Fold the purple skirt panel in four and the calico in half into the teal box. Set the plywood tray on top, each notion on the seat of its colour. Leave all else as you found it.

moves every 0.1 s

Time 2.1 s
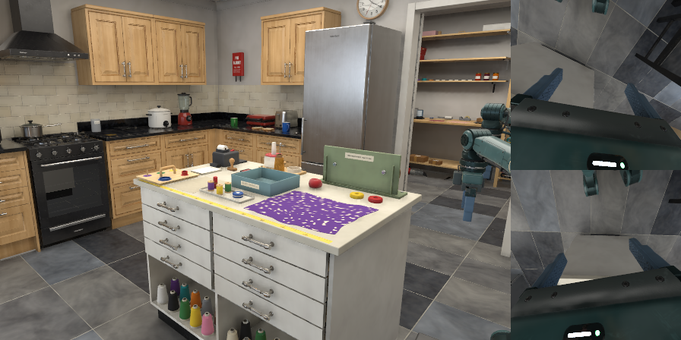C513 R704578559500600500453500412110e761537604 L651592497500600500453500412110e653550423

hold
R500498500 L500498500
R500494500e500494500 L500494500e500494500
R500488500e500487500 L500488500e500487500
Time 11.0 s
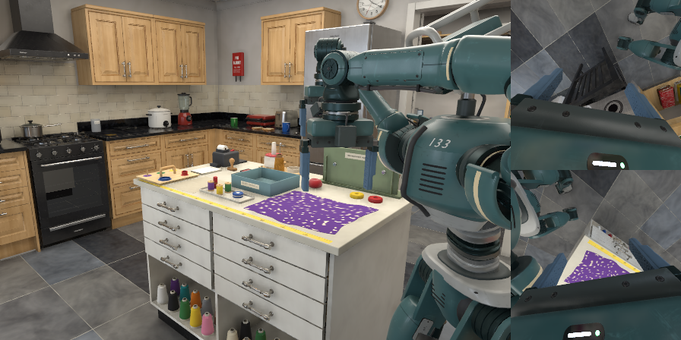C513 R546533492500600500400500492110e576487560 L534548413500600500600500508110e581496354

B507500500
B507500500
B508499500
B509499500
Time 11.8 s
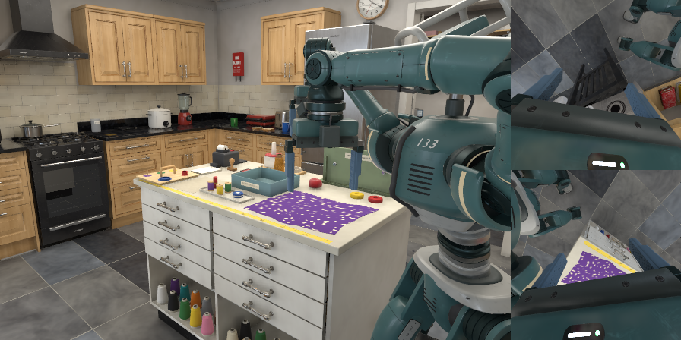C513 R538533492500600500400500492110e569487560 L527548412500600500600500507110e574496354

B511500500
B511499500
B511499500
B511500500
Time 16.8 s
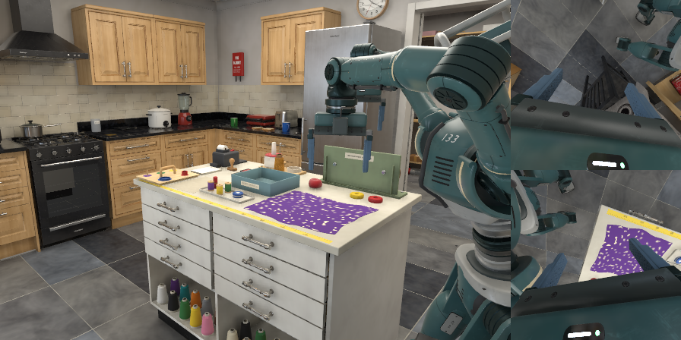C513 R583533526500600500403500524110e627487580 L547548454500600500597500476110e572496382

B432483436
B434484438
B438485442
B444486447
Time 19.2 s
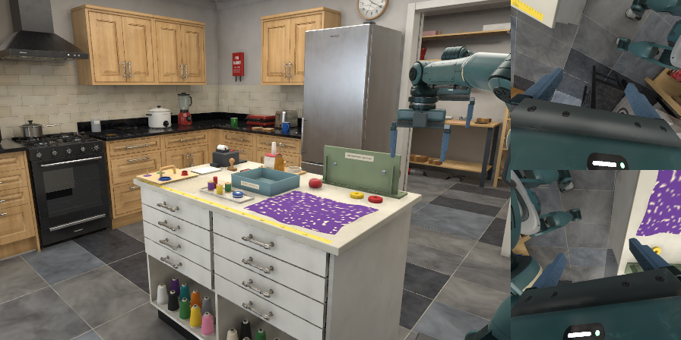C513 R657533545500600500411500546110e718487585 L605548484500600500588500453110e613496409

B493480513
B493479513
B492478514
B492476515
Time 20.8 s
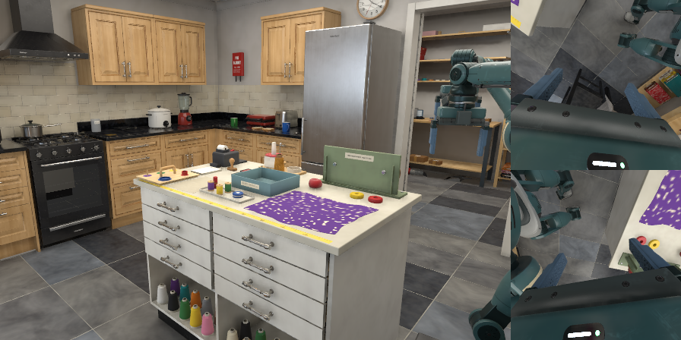C513 R677533570500600500404500527110e729487621 L639548499500600500596500473110e662496427

B487463523
B487463523
B487462524
B486462525
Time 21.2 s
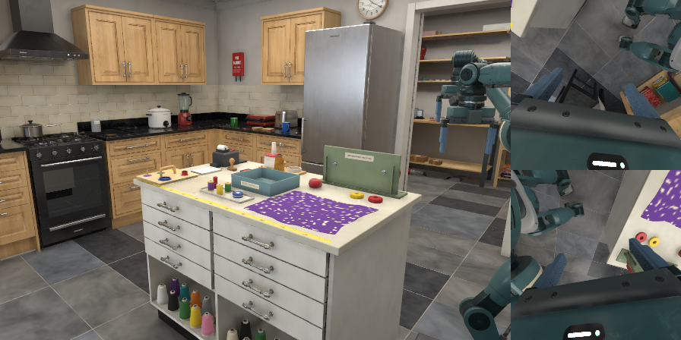C513 R683533579500600500402500520110e731487634 L650548505500600500598500480110e677496435

B486461525
B486460525
B486459525
B486459526
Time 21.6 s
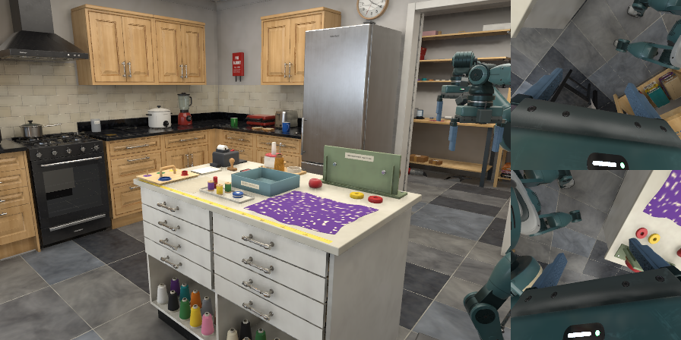C513 R688533589500600500401500513110e732487647 L661548513500600500599500487110e693496445

B486459526
B486458526
B485458526
B485458527
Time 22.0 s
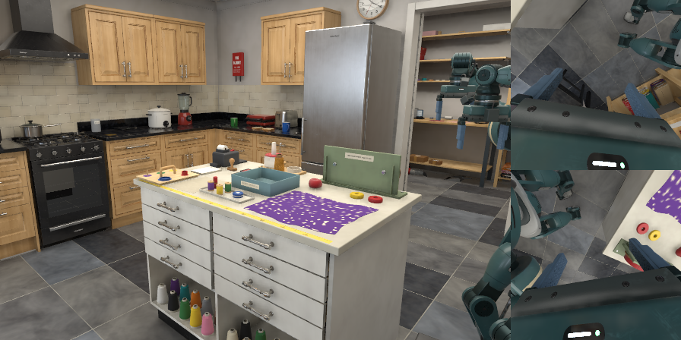C513 R693533599500600500400500506110e732487661 L670548521500600500600500494110e709496457

B485458527
B485457527
B485457527
B485456528
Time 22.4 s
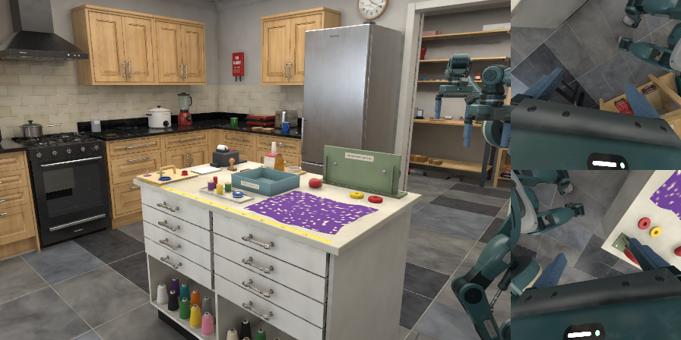C513 R697533612500600500400500497110e731487676 L682548533500600500600500503110e724496470

B485456528
B485456527
B485457527
B485457527
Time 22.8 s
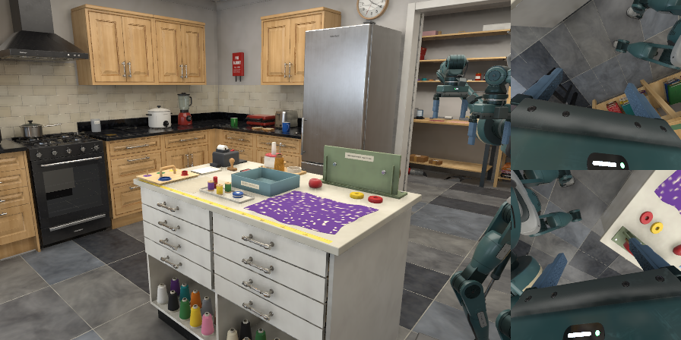C513 R700533624500600500401500489110e729487690 L691548544500600500599500511110e738496485

B485457527
B485457527
B486457527
B486457527
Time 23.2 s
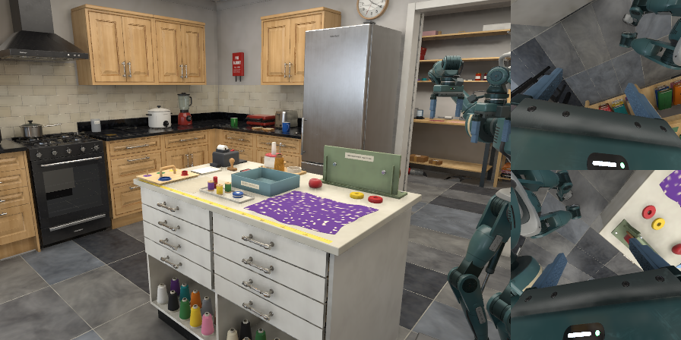C513 R702533636500600500402500481110e725487704 L700548555500600500598500518110e751496500

B485458527
B485458527
B485458527
B486458526
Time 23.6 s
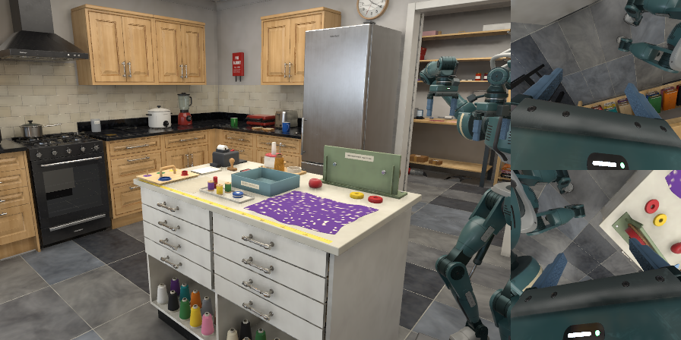C513 R703533648500600500404500474110e721487718 L707548567500600500597500526110e763496517

B486459526
B486460525
B486461525
B486461525
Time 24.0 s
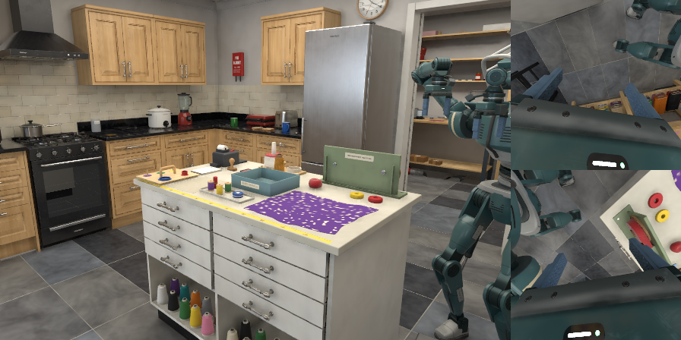C513 R704533659500600500406500467110e716487731 L713548579500600500594500533110e773496533

B487461525
B487462524
B487463523
B487464523
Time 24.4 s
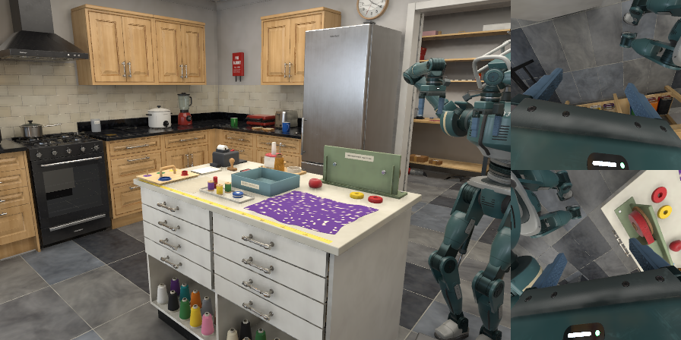C513 R703533670500600500408500460110e710487742 L718548591500600500592500540110e781496549

B488464522
B488465522
B488466521
B488467521
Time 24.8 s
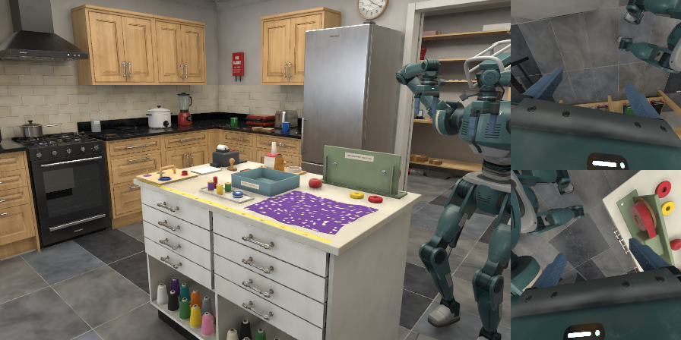C513 R702533679500600500411500455110e704487752 L721548600500600500589500545110e787496564

B489468520
B489469520
B489470519
B489471519
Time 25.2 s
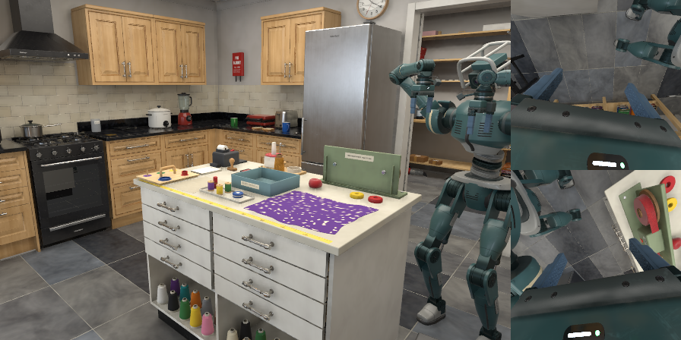C513 R700533688500600500414500449110e698487761 L725548612500600500586500551110e792496578

B490472518
B491473517
B491474516
B491475516
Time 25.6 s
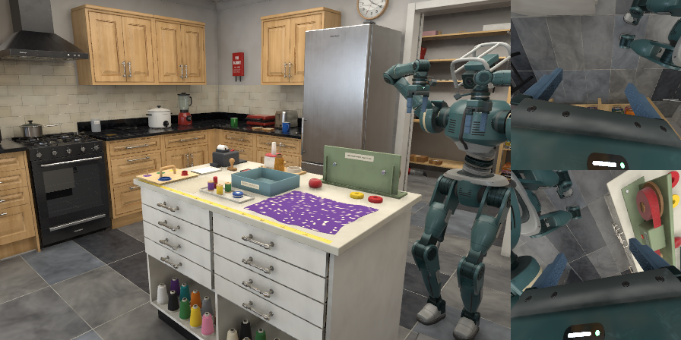C513 R698533695500600500416500446110e693487769 L726548619500600500584500554110e796496591

B491476515
B492478514
B493479513
B493480513
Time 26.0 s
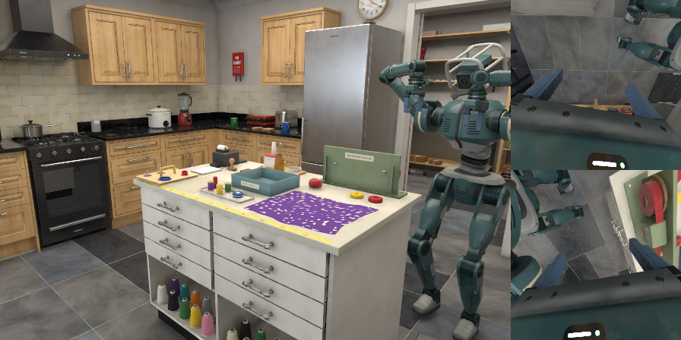C513 R696533702500600500419500442110e688487775 L728548628500600500581500558110e798496601

B493481512
B494483511
B494484510
B495485509
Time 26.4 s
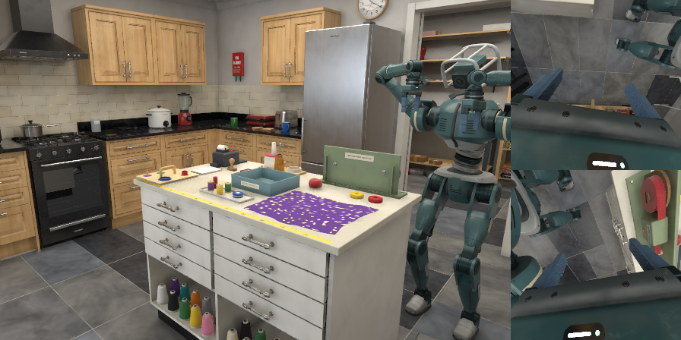C513 R695533706500600500421500439110e684487779 L729548633500600500579500561110e800496609

B495487508
B496488508
B496489507
B496491506
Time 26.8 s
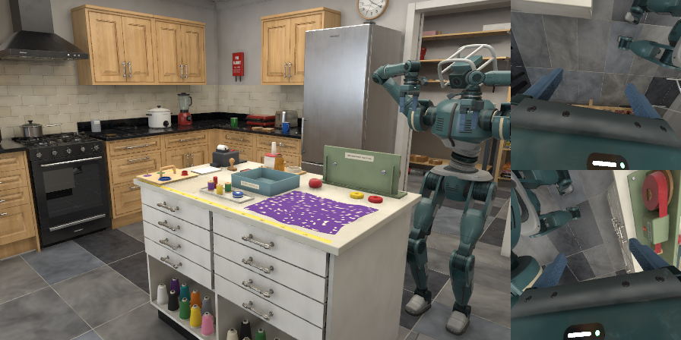C513 R693533709500600500422500437110e681487782 L729548637500600500578500562110e801496615

B497492505
B498494504
B498495503
B498496502
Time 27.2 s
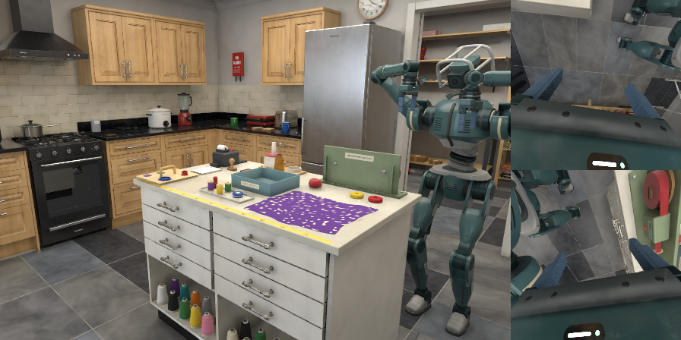C513 R693533711500600500423500437110e679487784 L729548639500600500577500563110e801496618

hold
B500499501
hold
hold
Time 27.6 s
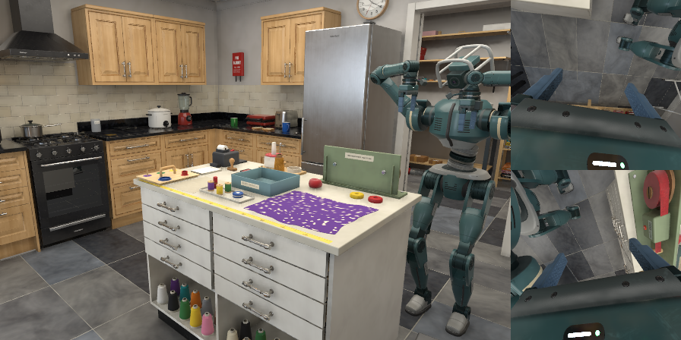C513 R693533711500600500423500436110e679487784 L729548639500600500577500563110e801496619

hold
hold
B500500498
B502498493
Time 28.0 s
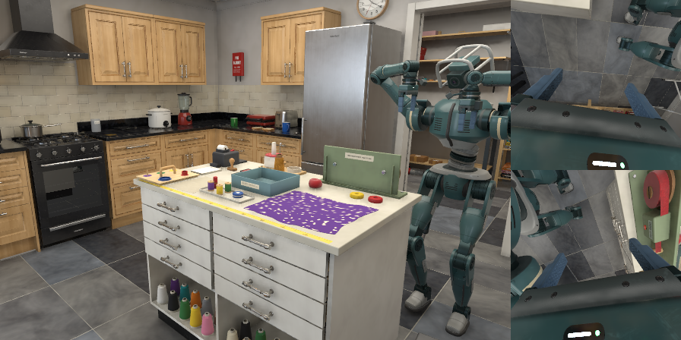C513 R693533711500600500423500437110e679487784 L729548640500600500577500563110e801496619

B503497486
B505495478
B506493470
B508491463
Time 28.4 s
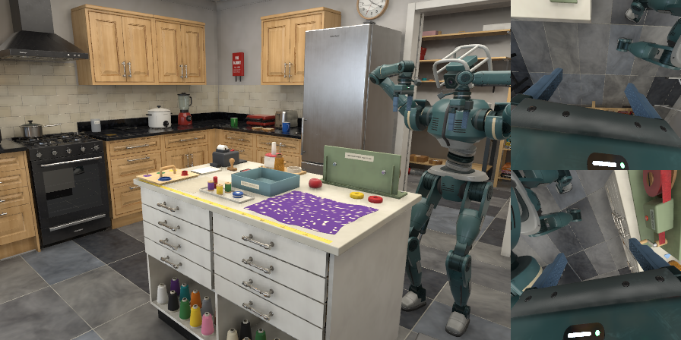C513 R688533718500600500418500442110e680487790 L719548644500600500582500558110e792496618

B510489456
B511488450
B512486443
B513485438
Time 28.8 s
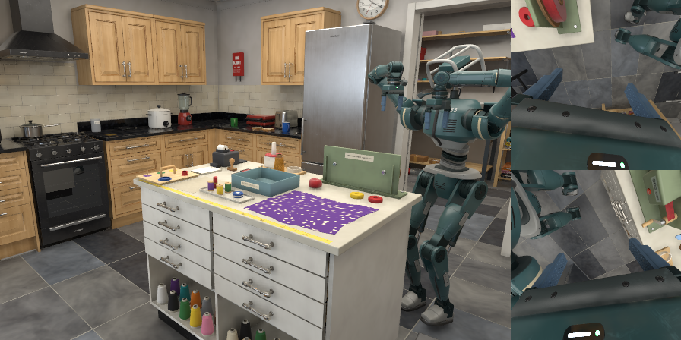C513 R680533733500600500410500456110e682487805 L699548655500600500590500544110e769496618

B514484432
B515483428
B516481424
B517480420
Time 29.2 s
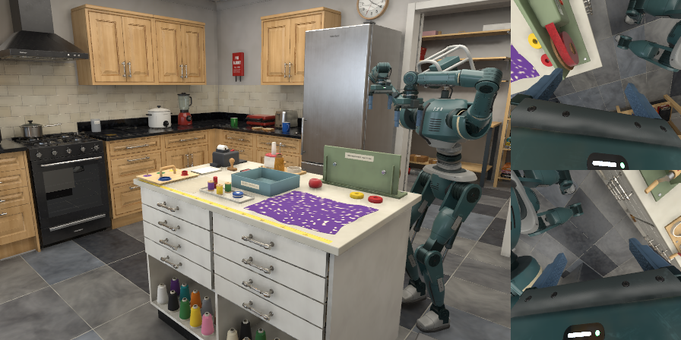C513 R673533756500600500403500476110e690487825 L675548675500600500597500524110e736496624

B517480417
B517480415
B517479414
B518478413
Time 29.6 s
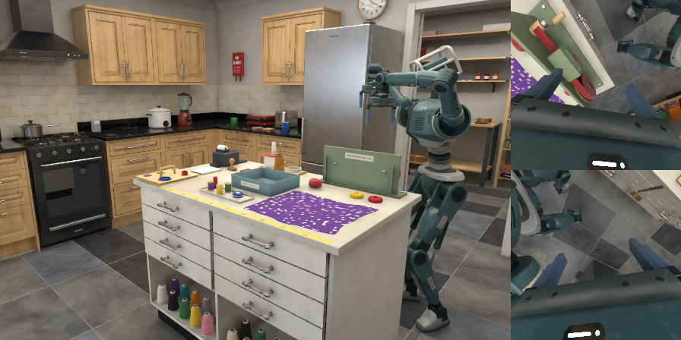C513 R671533784500600500400500500110e704487846 L653548705500600500600500500110e699496640

B518478413
B518479414
B517480415
B517480417
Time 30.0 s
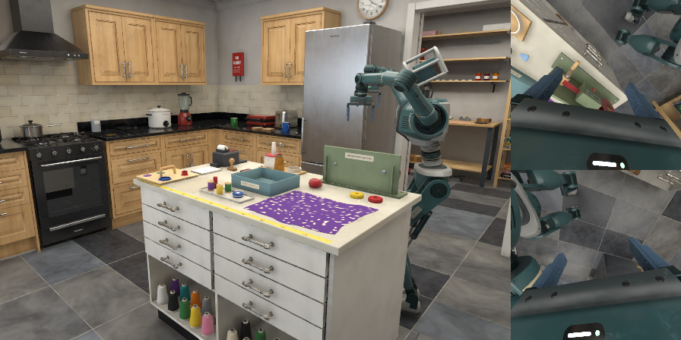C513 R675533811500600500403500525110e723487864 L639548740500600500597500475110e667496666

B516480420
B516481424
B515482428
B514484432
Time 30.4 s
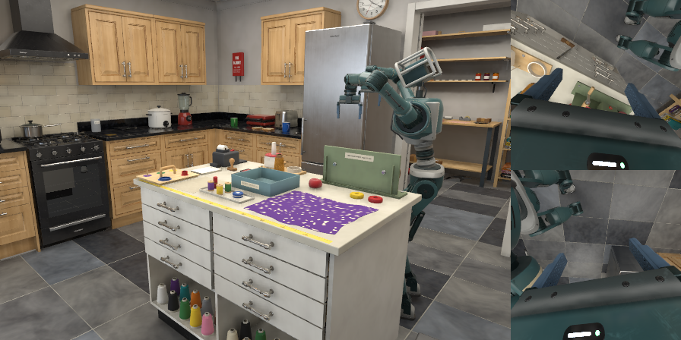C513 R685533834500600500411500546110e744487875 L634548772500600500589500454110e645496694

B513485437
B512487442
B511488449
B510489456
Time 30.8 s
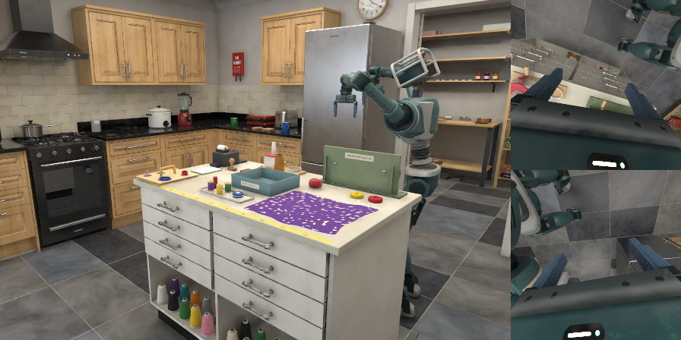C513 R696533849500600500420500560110e761487880 L635548796500600500580500440110e633496719

B508491463
B506493469
B505495477
B504497485
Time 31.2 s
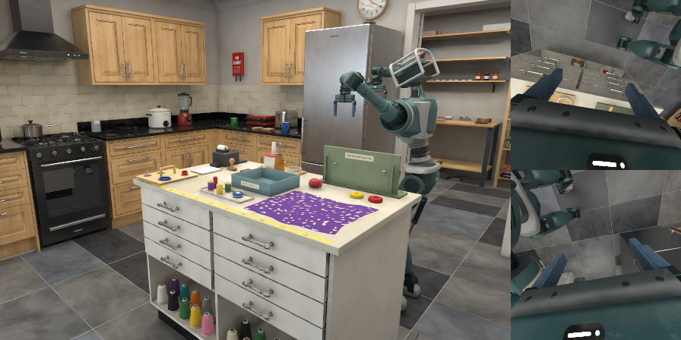C513 R701533856500600500425500566110e771487881 L637548808500600500575500434110e628496733

B502498493
B502499498
B505500500
B511500500
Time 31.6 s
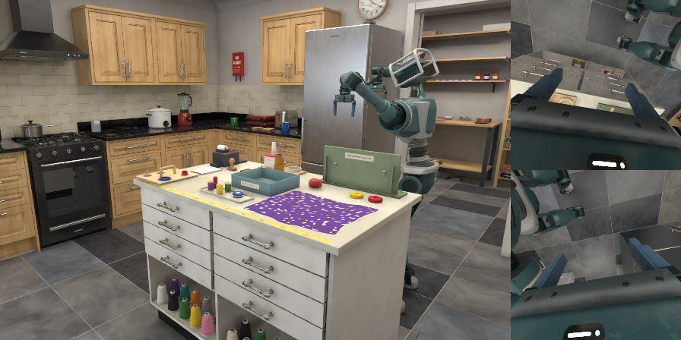C513 R702533857500600500426500567110e771487882 L637548810500600500574500433110e627496736

B517500500
B522500499
B527500499
B532500499
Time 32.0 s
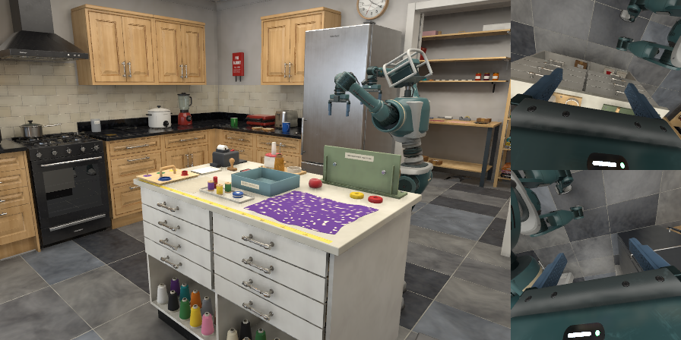C513 R694533864500600500426500567110e765487888 L629548817500600500574500433110e620496742

B537500499
B541499499
B546499499
B550500499
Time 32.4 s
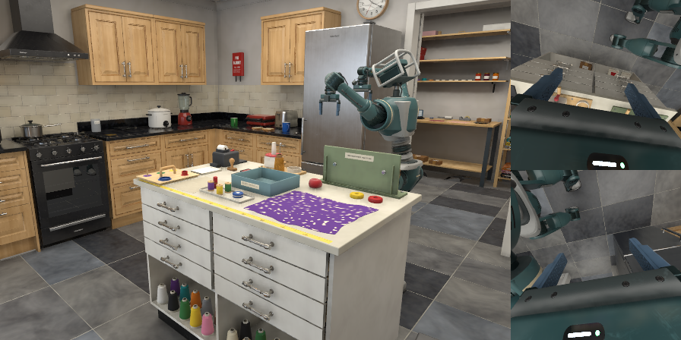C513 R682533876500600500426500567110e753487899 L616548830500600500574500433110e608496754

B554500499
B558500499
B562499499
B565499498
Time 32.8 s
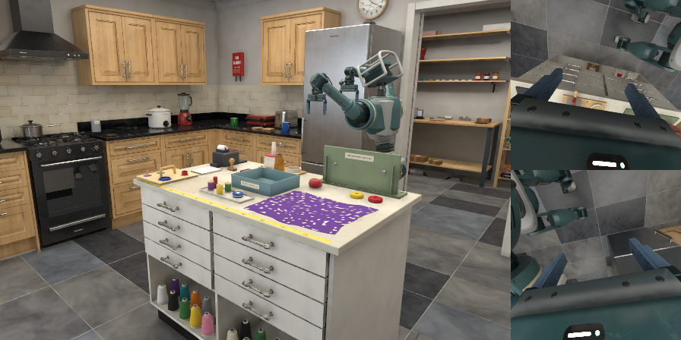C513 R663533893500600500426500567110e736487915 L598548847500600500574500433110e590496770

B567499498
B569500498
B572500499
B574499499
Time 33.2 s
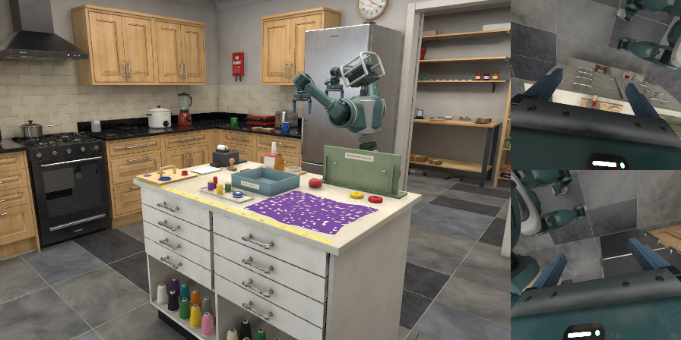C513 R645533911500600500426500568110e715487935 L579548865500600500574500432110e568496790

B575499498
B576499498
B577500498
B578500498
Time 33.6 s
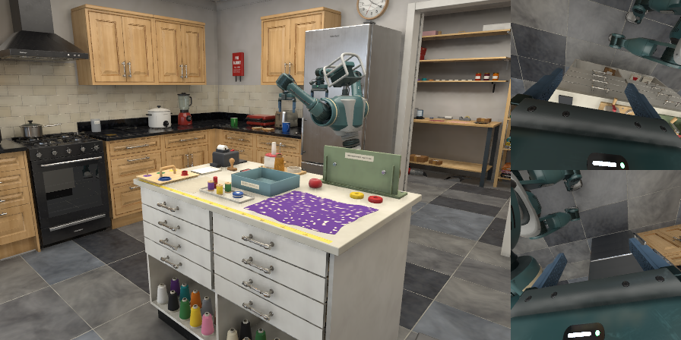C513 R619533936500600500427500568110e692487957 L553548890500600500573500432110e545496813

B578499498
B577499499
B576499499
B575500498
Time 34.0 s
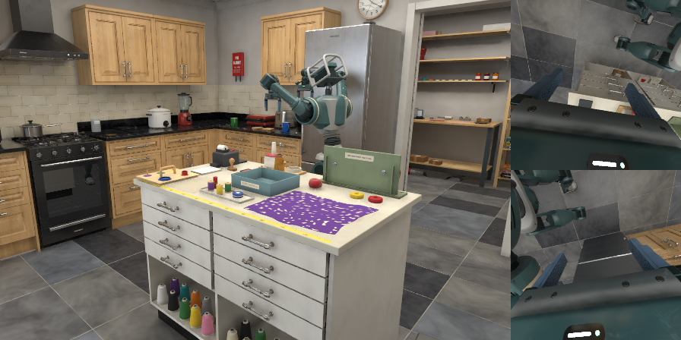C513 R599533956500600500427500568110e669487979 L532548910500600500573500432110e521496836

B574499498
B572499498
B570499499
B567500499
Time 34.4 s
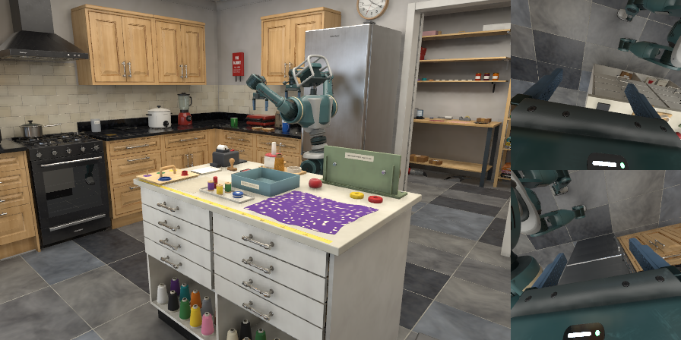C513 R575533980500600500427500569110e648487999 L508548934500600500573500431110e499496858

B564500499
B561500498
B557499498
B553499499
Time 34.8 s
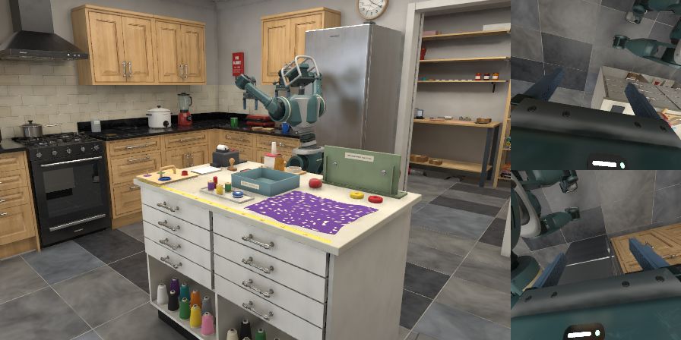C513 R557533997500600500428500569110e629487999 L490548952500600500572500431110e480496876

B549500499
B546500499
B541500499
B536499499
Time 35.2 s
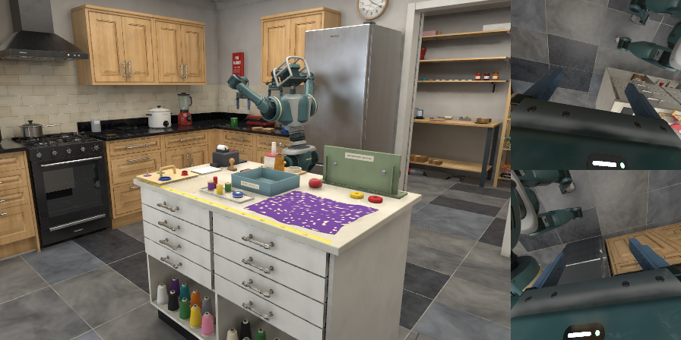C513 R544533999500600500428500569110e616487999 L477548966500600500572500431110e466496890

B531500499
B526500499
B521500500
B516500500
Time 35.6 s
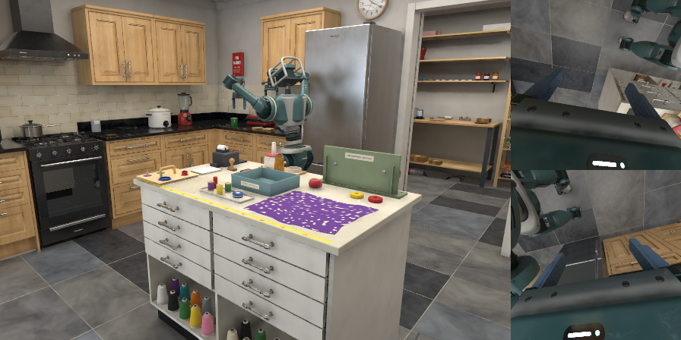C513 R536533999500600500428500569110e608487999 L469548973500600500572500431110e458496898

B511500500
hold
hold
hold
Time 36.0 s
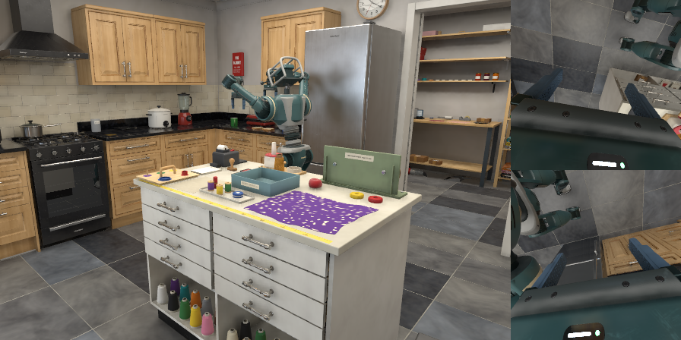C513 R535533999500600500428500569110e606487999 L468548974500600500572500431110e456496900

hold
hold
hold
B501500501
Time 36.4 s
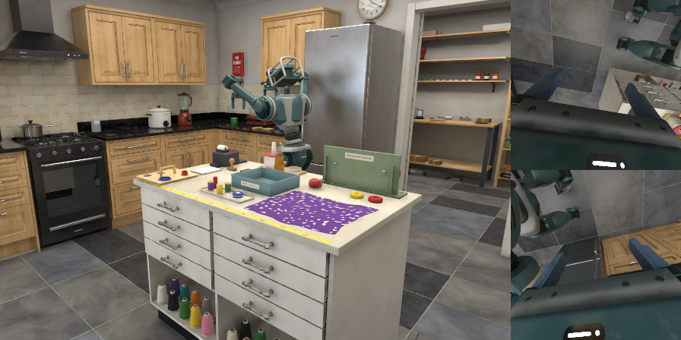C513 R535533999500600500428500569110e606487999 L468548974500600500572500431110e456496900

B505501504
B509502507
B514502511
B519503515
